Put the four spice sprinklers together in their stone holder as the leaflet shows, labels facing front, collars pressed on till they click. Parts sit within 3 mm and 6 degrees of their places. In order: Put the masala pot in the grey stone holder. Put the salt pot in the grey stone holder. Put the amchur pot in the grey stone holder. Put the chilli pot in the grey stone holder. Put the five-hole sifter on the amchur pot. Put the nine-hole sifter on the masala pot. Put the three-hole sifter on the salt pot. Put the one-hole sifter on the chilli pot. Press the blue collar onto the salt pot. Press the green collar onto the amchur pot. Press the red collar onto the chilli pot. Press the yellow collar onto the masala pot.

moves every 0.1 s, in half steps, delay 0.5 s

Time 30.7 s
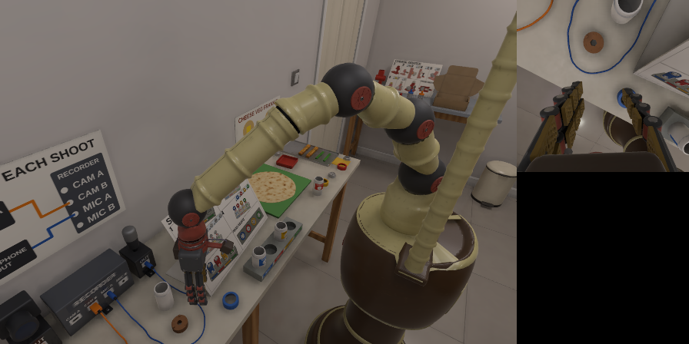C534 R460671364500600500503500600056e546546395

hold
hold
hold
hold
hold
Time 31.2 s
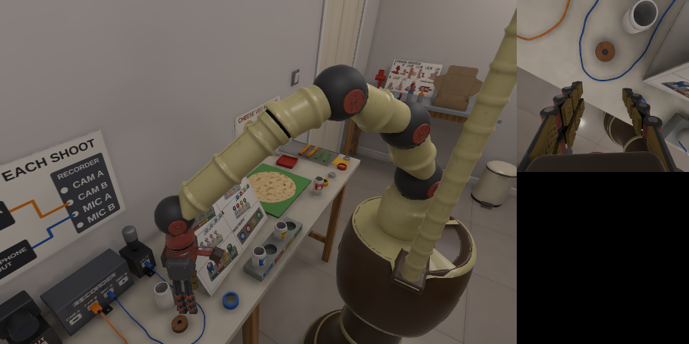C534 R456671359500600500503500600056e542546391

hold
hold
R479502516500488500520
R454510532500472500500
R429518552500450500500
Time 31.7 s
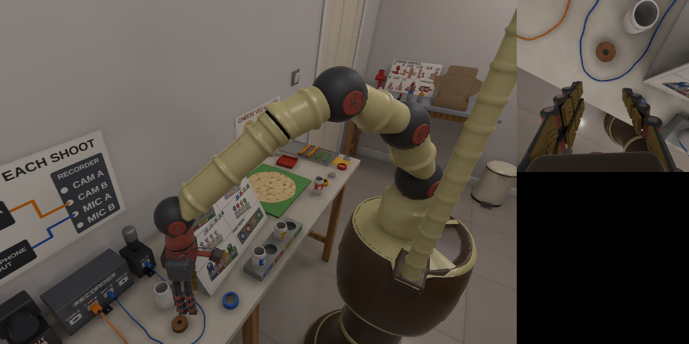C534 R456671359500600500503500600056e542547390

R415522560500434500500
R416524562500434500500
R428524554499444503500
R449520538499462503500
R468514524502480503500
